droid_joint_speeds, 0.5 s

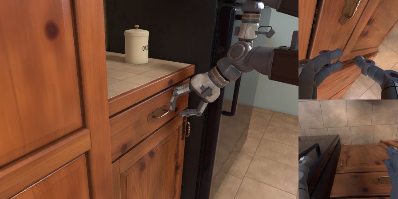R joints 14 104 160 0 -104 -104, 596 -305 237, 0 0 -100, 0 100 0, 126, tips 0 -75 146, 12 74 147, -12 74 147. L joints -26 87 134 -31 -56 63, 711 -33 128, 66 16 -73, -65 -38 -66, 19, tips 0 19 144, 12 -18 145, -12 -18 145. Torso joints 554. Camera 408 579 426, 52 -77 -37, -82 -57 2

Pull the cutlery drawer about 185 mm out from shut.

[0.00, 0.00, 0.000, 0.00, 0.00, 0.00, 0.00, 0.000, 0.000, 0.000, 0.000, 0.000, 0.000, 0.000, 0.000, 0.000, -0.08, -0.20, 0.045, -0.29, 0.48, -0.19, 0.75, 0.000, 0.000, 0.000, 0.000, 0.000, 0.000, 0.000, 0.000, 0.000, 0.000]
